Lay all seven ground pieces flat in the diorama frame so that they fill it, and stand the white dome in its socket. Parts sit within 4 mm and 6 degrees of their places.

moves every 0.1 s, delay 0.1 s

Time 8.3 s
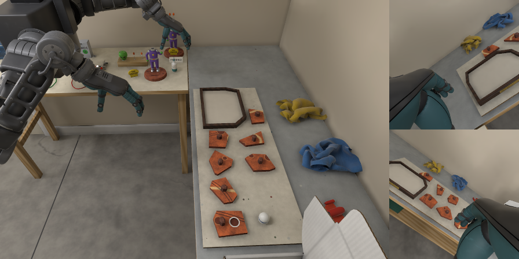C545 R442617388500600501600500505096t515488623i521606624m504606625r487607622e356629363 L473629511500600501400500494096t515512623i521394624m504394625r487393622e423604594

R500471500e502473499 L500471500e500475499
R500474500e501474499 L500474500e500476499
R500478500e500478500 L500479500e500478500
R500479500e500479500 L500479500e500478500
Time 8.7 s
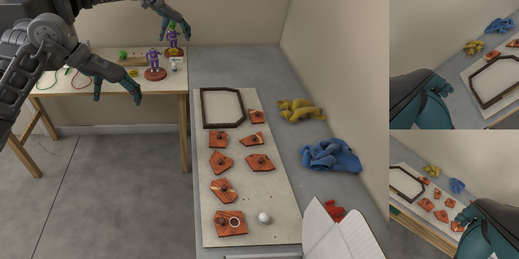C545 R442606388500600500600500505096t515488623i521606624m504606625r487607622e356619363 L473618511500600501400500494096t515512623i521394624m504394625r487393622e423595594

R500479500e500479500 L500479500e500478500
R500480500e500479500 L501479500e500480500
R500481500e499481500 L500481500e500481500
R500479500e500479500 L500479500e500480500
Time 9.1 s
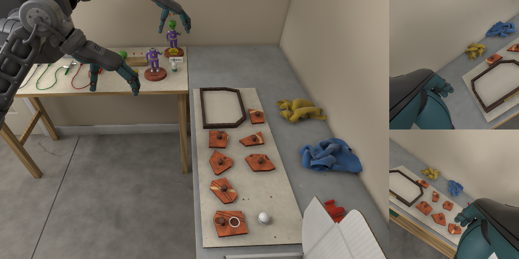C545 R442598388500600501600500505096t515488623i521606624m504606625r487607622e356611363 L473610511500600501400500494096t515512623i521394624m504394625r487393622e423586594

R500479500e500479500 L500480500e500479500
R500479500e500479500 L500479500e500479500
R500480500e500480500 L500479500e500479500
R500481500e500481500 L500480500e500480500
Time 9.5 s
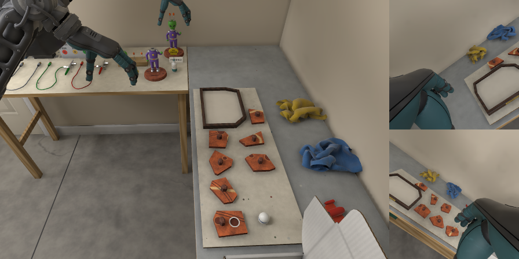C545 R442589388500600501600500505096t515488623i521606624m504606625r487607622e356602363 L473602511500600501400500494096t515512623i521394624m504394625r487393622e423578594

R500481500e500482500 L500482500e500481500
R500481500e500481500 L500482500e500481500
R500480500e500480500 L500480500e500481500
R500481500e499481500 L500481500e500481500
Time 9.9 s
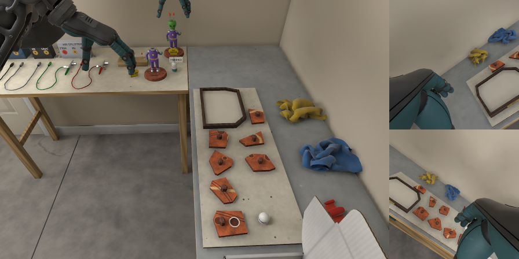C545 R442581388500600501600500505096t515488623i521606624m504606625r487607622e356594363 L473594511500600501400500494096t515512623i521394624m504394625r487393622e423570594

R500483500e499482501 L500483500e500482501
R500488500e498486502 L500487500e500483501
R500494500e497491501
Re498497500
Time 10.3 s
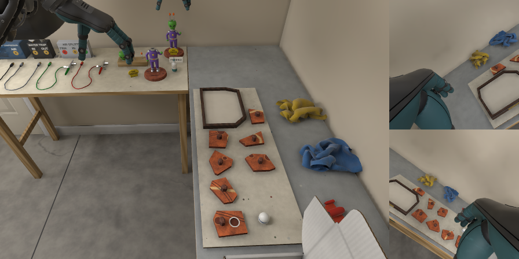C545 R442575388500600501600500505096t515488623i521606624m504606625r487607622e356587363 L473587511500600501400500494096t515512623i521394624m504394625r487393622e423563594

hold
hold
hold
R500499500
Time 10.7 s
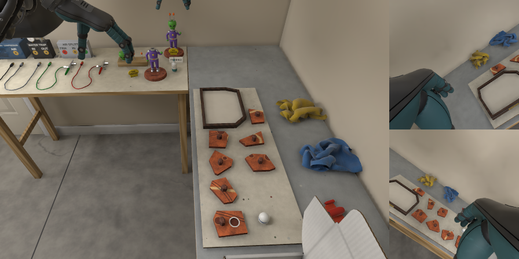C545 R442575388500600501600500505096t515488623i521606624m504606625r487607622e355587363 L473587511500600501400500494096t515512623i521394624m504394625r487393622e423562594

B502500500
B508500498
B519500496
B532500494
B544500492
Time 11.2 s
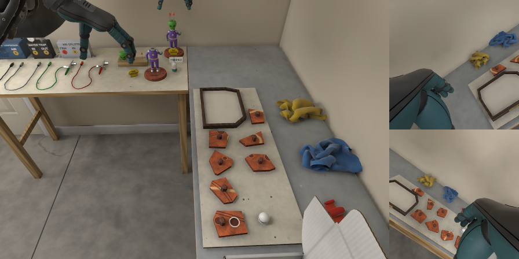C545 R444575388500600501600500504096t515488623i521606624m504606625r487607622e358586363 L476587511500600501400500495096t515512623i521394624m504394625r487393622e427562594

B554501490
B561501489
B567501488
B570502487
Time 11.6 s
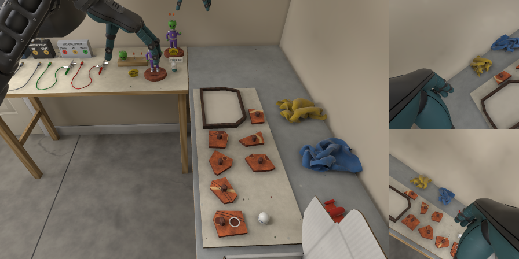C545 R461574387500600501600500502096t515488623i521606624m504606625r487607622e374587364 L497587509500600501400500497096t515512623i521394624m504394625r487393622e449562593

B571503487
B570503487
B567504487
B561505488
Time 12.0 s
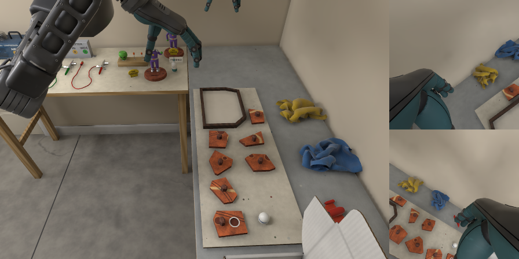C545 R485574384500600501600500498096t515488623i521606624m504606625r487607622e397586365 L525587505500600501400500501096t515512623i521394624m504394625r487393622e481562591

B554504490
L499500500 B544503492
B534503494
B522502496
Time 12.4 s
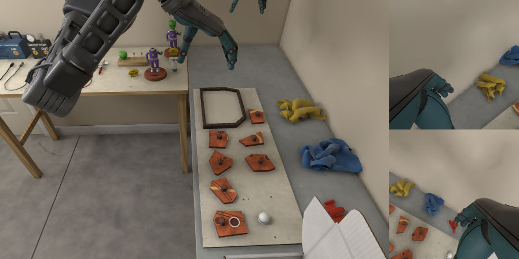C545 R505574383500600501600500495096t515488623i521606624m504606625r487607622e416586366 L548586502500600501400500504096t515512623i521394624m504394625r487393622e506562590

B510501498
hold
hold
hold
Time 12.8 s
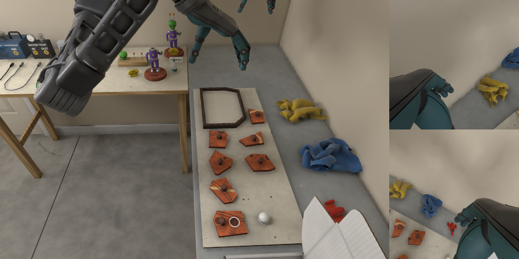C545 R509574383500600501600500494096t515488623i521606624m504606625r487607622e421586367 L553586502500600501400500505096t515512623i521394624m504394625r487393622e512562589

hold
hold
hold
Rr500499500
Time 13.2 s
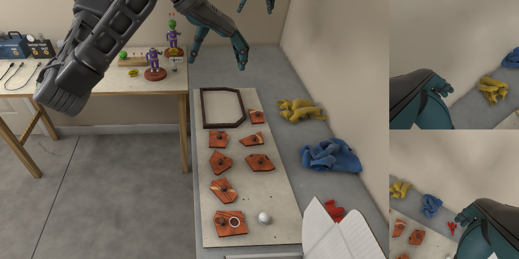C545 R509574383500600501600500494096t515488623i521606624m504606625r487607622e420586366 L553586502500600501400500505096t515512623i521394624m504394625r487393622e512562589

Ri501500500m501500500r500482501
Ri502500500r501452490
Ri502500500m502500500r502438461
Rr502457449
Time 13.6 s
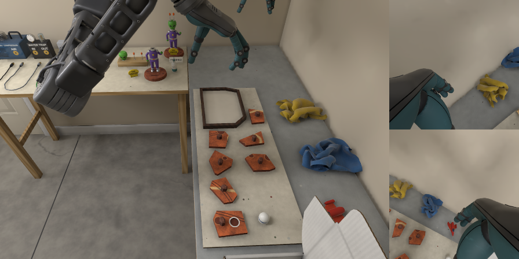C545 R509574383500600501600500494096t515488623i523605624m505606625r488570617e420586366 L553586502500600501400500505096t515512623i521394624m504394625r487393622e512562589

hold
Rr501498481
Rr500500492
R500501500t500504501i500494501m500495500r500500496
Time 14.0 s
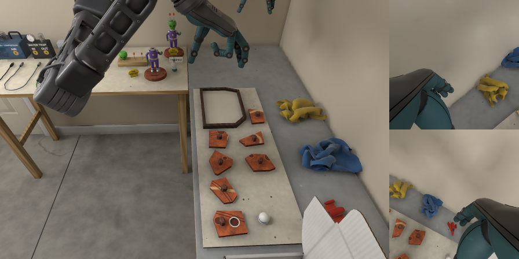C545 R509574383500600501600500494096t515488623i523606624m506606625r490540569e420586366 L553586502500600501400500505096t515512623i521394624m504394625r487393622e512562589

R503509501t500512501i500485501m500488500
R508521502500499500500t500512501i501486501m500488500
R514540503t500513500i501489500m500488500
R519555503500498500500t500512500i500489500m500488500
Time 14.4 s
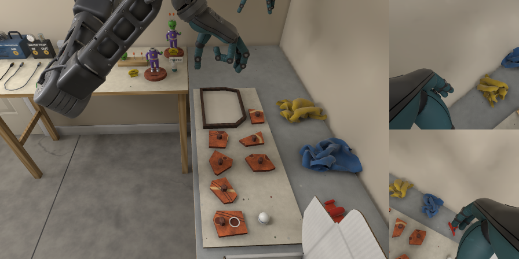C545 R511580383500600500600500495078t515500624i524591626m506594625r490540566e420588367 L553586502500600501400500505096t515512623i521394624m504394625r487393622e512562589

R523564504t500513500i500489500m500488500
R524566505500498500500t500513500i500489500m500488500e490512506
R524566505500498499500t500511500i500495500m500488500e492507504
R524566504500498499500t500503500i500495500m500495500
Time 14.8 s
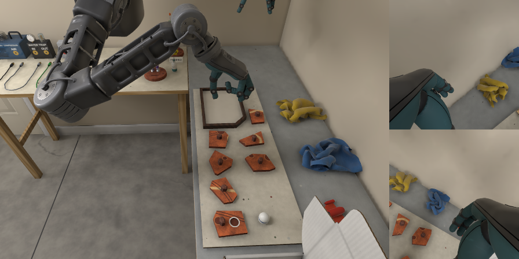C545 R520605385499600500600501497048t515515624i524577626m506579625r490540566e416594370 L553586502500600501400500505096t515512623i521394624m504394625r487393622e512562589

R524566504500498499500t500502500i500496500m500496500
R524566504500498499500t500499500i500499500m500499500
R525566504500498499500t500507499i500497499m500495499r500500499
R526566504500498499500t500503500i500499500m500499500
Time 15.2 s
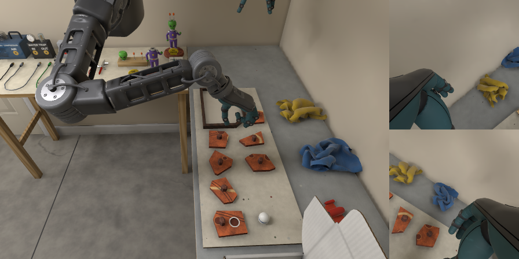C545 R530632387500600500600500500041t515518624i524574626m506574625r490540566e417595370 L553586502500600501400500505096t515512623i521394624m504394625r487393622e512562589

R530564504500497500500t500506499i500496499m500497499
R534561505500497499500t500499500i500500501m500501500e533529513
R542555506500496499500i500501500e539541523
R545550508500494499500e543542529
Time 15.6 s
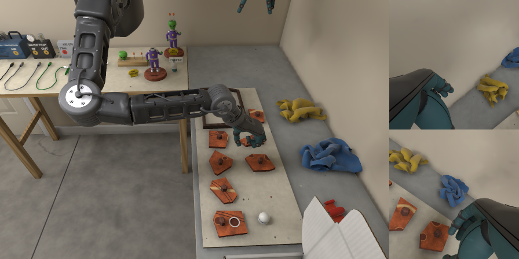C545 R542657389500600501600500505035t515522624i524572626m506572625r490540566e427600372 L553586502500600501400500505096t515512623i521394624m504394625r487393622e512562589

R542535507500494499500
R532522505500496499500r500500501
R518510503500498499500
hold
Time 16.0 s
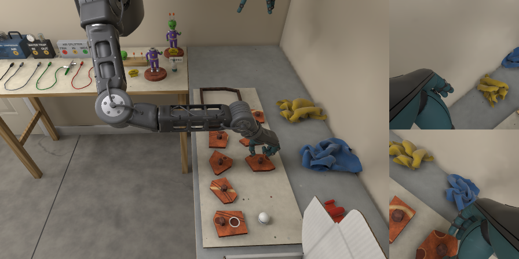C545 R557670392500600501599500512037t515521624i524573625m506573625r490540566e442613382 L553586502500600501400500505096t515512623i521394624m504394625r487393622e512562589

hold
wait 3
R500500499
hold
hold
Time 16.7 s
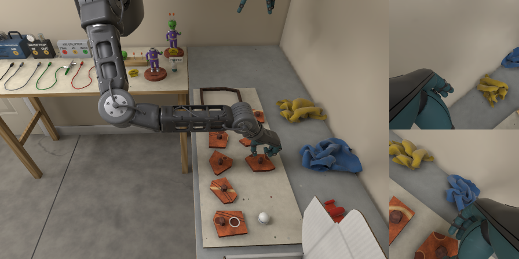C545 R558671392501600501599499512037t515521624i524573625m506573625r490540566e444614383 L553586502500600501400500505096t515512623i521394624m504394625r487393622e512562589

hold
R500505500499500501500
R501511500t500503500i500497500m500497500
R501517501t500504500i500498500m500499500r500500499
R501520501i500496500m500496500
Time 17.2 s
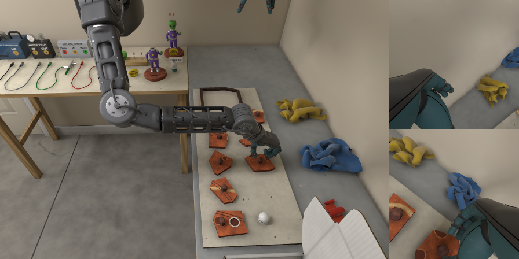C545 R558673392500600500599500512034t515522624i524572625m506571625r490540566e445614383 L553586502500600501400500505096t515512623i521394624m504394625r487393622e512562589

R500518500t500503500i500495500m500496500
R500514500t500503500
R500507499t500503500i500495500m500496500
R500503500t500503500i500495500m500496500r500500501
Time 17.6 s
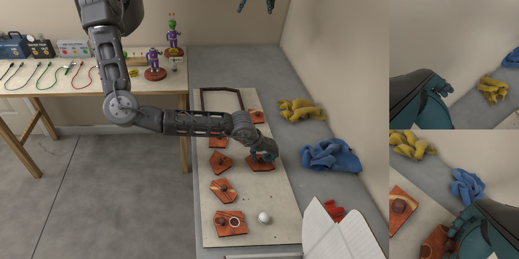C545 R558680392500600500599500512026t515526624i524566625m506567625r490540566e445617385 L553586502500600501400500505096t515512623i521394624m504394625r487393622e512562589

Rt500503500i500495500m500496500
Rt500503500i500495500m500496500
Rt500498500i500495500m500496500
Ri500495500m500496500
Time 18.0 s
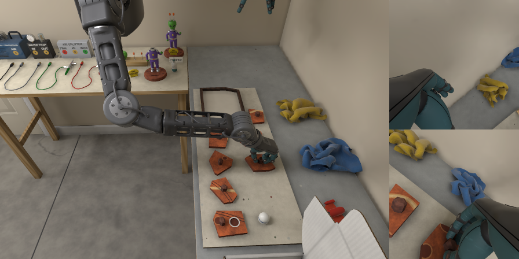C545 R558680392500600500599500512017t516529624i524561625m506562625r490540566e445617386 L553586502500600501400500505096t515512623i521394624m504394625r487393622e512562589

Ri500499500m500496500
Rm500496500
Rm500496500
Rm500496500
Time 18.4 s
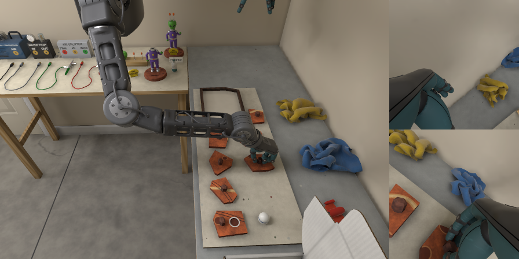C545 R558680392500600500599500512017t515526624i524559626m506557625r490540566e445617386 L553586502500600501400500505096t515512623i521394624m504394625r487393622e512562589

Rm500496500
Rm500495500
Rt500504499i499498499m500499499r500500499
R500499500t500509498i499495498m500498498r500500497
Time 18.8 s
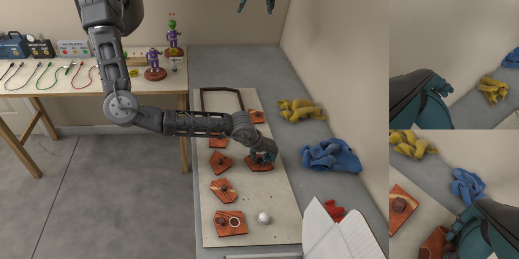C545 R558680392500600500599500512014t515526624i524559626m506552625r490540566e445617386 L553586502500600501400500505096t515512623i521394624m504394625r487393622e512562589

R500491500t500511498m500498498
R501481500t500504500i500498500m500498499r500500497
R501474500t500504499i499497499m500497498r500500497
R501475500t501506499i499496499
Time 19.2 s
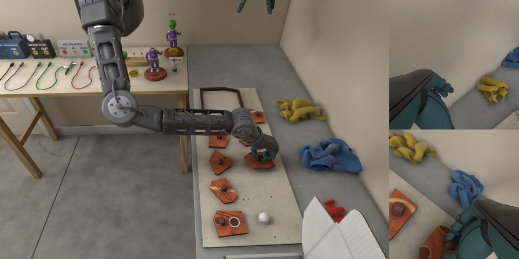C545 R558676392500600500599500512011t515529624i524557625m506553625r490540563e445616385 L553586502500600501400500505096t515512623i521394624m504394625r487393622e512562589

R500484500t501508498m500496498r500500497
Rt501510497i499495498
Rt501511497i499494498m499496498r500501497
Rt501511497m499495498r500501497
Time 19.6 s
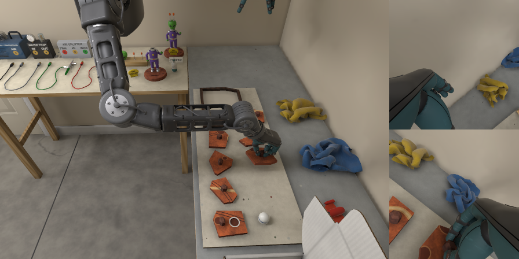C545 R558670392500600500599500512010t515530624i523557625m506553624r490541560e445614383 L553586502500600501400500505096t515512623i521394624m504394625r487393622e512562590

Rt501512497i499493498m499494497
Ri499492498r500501498
R500498501500499500500m500494498
R500490503500497500500
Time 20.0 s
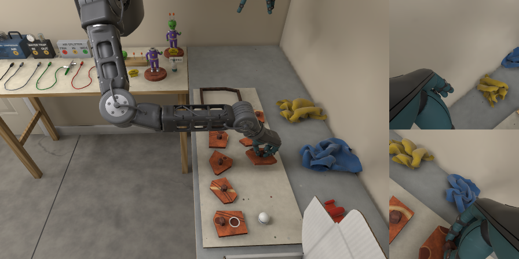C545 R558670392500600500599500512009t515530624i524556625m505552624r490542556e445614383 L553586502500600501400500505096t515512623i521394624m504394625r487393622e512562589

R499481508500493500500
R495481526500479500500
R491487546501464501500
R488494559501455501500
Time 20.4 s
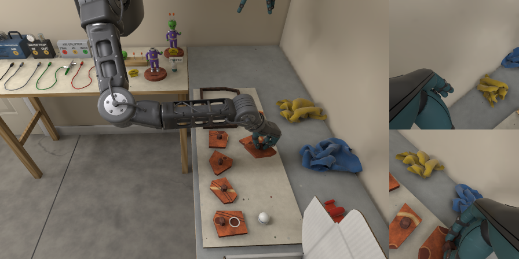C545 R557664399500600500595500531009t515530624i524556625m506552625r490542556e445612381 L553586502500600501400500505096t515512623i521394624m504394625r487393622e512562589

R489496562502452500500
R488499563502451500500
R488500563501451501500
R488500564501451501500
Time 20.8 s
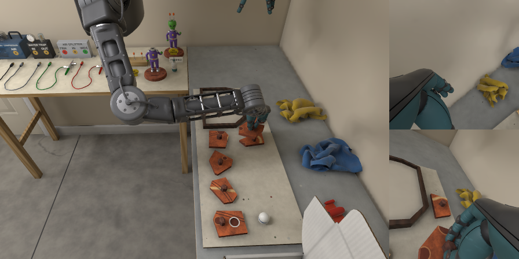C545 R552663423499600501556500583009t516530624i524556625m506552625r490542556e452613384 L553586502500600501400500505096t515512623i521394624m504394625r487393622e512562589

R488500563501451501500
R488500563501451501500
R488499563501451501500t501513497i498492497m500496498r500501500
R488499563501451501500
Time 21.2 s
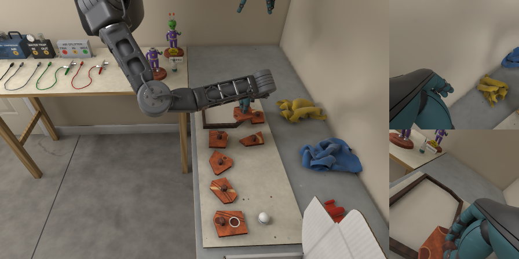C545 R547663448497600500491499600009t515530624i524556625m506552625r490542556e467615396 L553586502500600501400500505096t515512623i521394624m504394625r487393622e512562589

R488500563500451501500
R488500562500452501500
R488500562500452500500
R488502562500452500500e536482557
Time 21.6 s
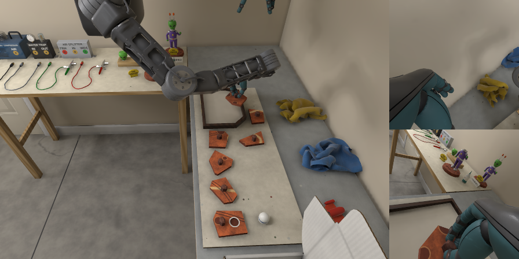C545 R542663473496600499430498572009t515530624i523556625m506552625r490543556e484614415 L553586502500600501400500505096t515512623i521394624m504394625r487393622e512562589

R488506559500455501500e535472555
R492516542500468501500e525475544
R496525522500482500500e512487531
R497525507500493500500
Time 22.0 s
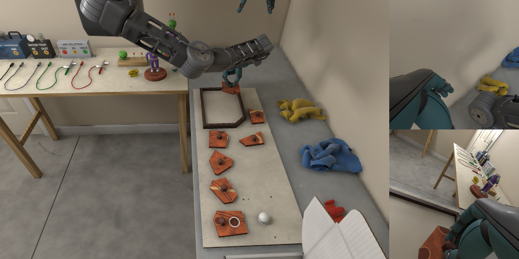C545 R538667494497600497403498525009t515530624i523556625m506552625r490543556e496605436 L553586502500600501400500504096t515512623i521394624m504394625r487393622e512562589

R499517502
R500508500
R500503500500500499500
hold
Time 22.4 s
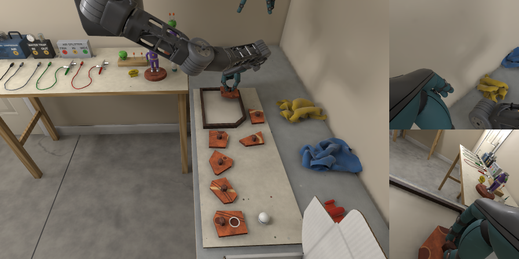C545 R537674495497600497402498522009t515530624i523556625m506552625r490543556e497605441 L553586502500600501400500505096t515512623i521394624m504394625r487393622e512562589

hold
hold
R500502501500501502500
R499504502499502504500
R499504502
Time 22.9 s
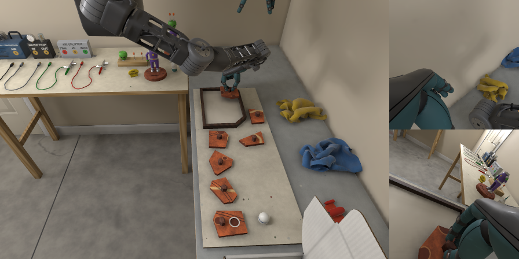C545 R537674495497600497402498522009t515530624i523556625m506552625r490543556e497605442 L553586502500600501400500505096t515512623i521394624m504394625r487393622e512562590

R500503501
R500503500
R500503500t501513496i498491496m500497498
R500504500
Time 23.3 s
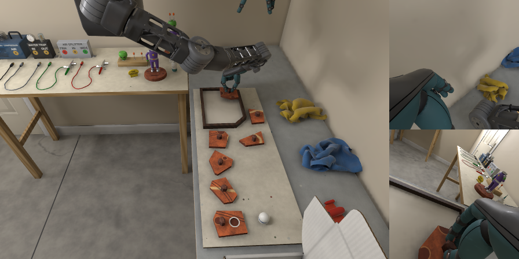C545 R537675495494600496403495523009t515530624i523556625m506552625r490543556e497605445 L553586502500600501400500505096t515512623i521394624m504394625r487393622e512562589

R500505500
R501505501
R501503502
R502501502
